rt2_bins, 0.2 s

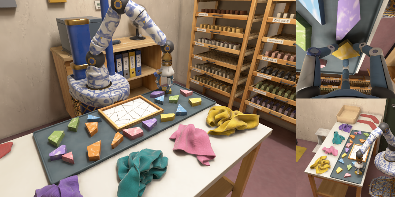R 354 303 34, 0 0 -100, -92 40 0, 44, tips 0 -30 146, 26 15 146, -27 16 146. Base. Camera 1124 -415 531, -70 53 -48, 60 80 -1

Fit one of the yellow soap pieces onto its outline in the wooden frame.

0 128 128 137 128 128 128 202 128 128 128 128 128 128 128 128 128 128 128 128
